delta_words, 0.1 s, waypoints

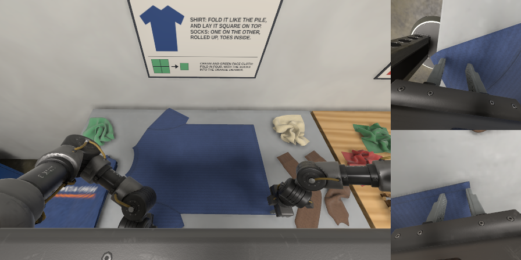R 332 775 149, 1 100 0, -1 0 -100, 41. L -182 773 46, -1 100 -1, 1 1 100, 43. Base. Head 0 54. Camera 1622, 0 81 58, 100 0 0

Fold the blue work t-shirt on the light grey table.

R down 4 tipaway 0 close 2 L right 1 down 6 near 2 ccw 1 open 1 B500500500 E504497
